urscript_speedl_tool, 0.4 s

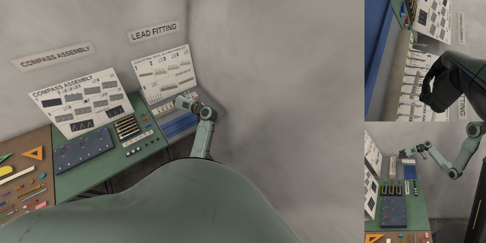R -5 621 579, -5 51 86, -98 -20 7, 0, tips 22 49 128, 25 63 130, 8 52 82, -13 50 72. Base. Head 14 56. Camera 1531, 0 83 56, 100 0 0

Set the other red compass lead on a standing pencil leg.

speedl(in_tool([0.001, 0.197, -0.012, 0.03, 0.23, 0.01]), a=5)
rq_move(254)
set_thumb([0.000, 0.000, 0.000])
set_index([0.000, 0.000, 0.000])
set_middle([0.000, 0.000, 0.000])
set_ring([0.000, 0.000, 0.000])
set_base([0.000, 0.000, 0.000])
set_head([0.00, 0.00])
